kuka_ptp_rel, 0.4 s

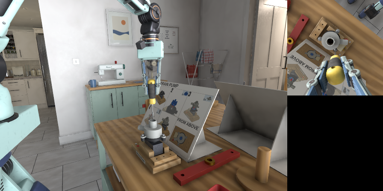R joints 18 34 43 91 -25 66 -33, 539 112 270, 0 0 -100, -90 43 0, 30. Torso joints 370. Base. Camera 362 -501 374, 22 95 -20, 97 -23 -4

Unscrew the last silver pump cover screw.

PTP_REL {A1 -8.54, A2 -3.14, A3 -12.36, A4 0.05, A5 7.79, A6 -1.90, A7 46.06}
GRIP(21.4)
